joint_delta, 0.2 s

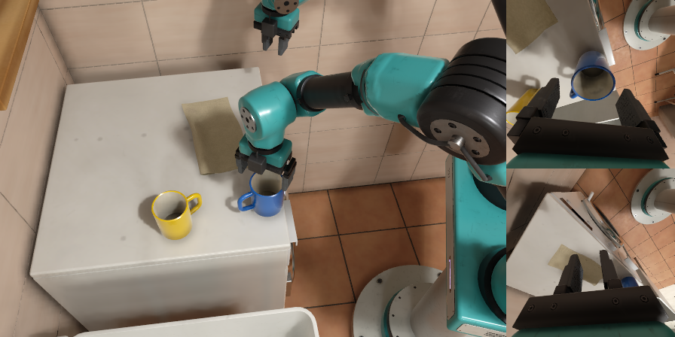R joints -8 31 94 -24 59 -56, 644 -268 187, 2 0 -100, -97 23 -2, 31. L joints -24 37 106 -25 48 119, 591 73 124, 0 0 -100, -97 23 0, 92. Camera 463 618 898, 16 -57 -80, -97 -24 -3

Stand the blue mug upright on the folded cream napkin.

R500498503500501502500 L501499504498499499500
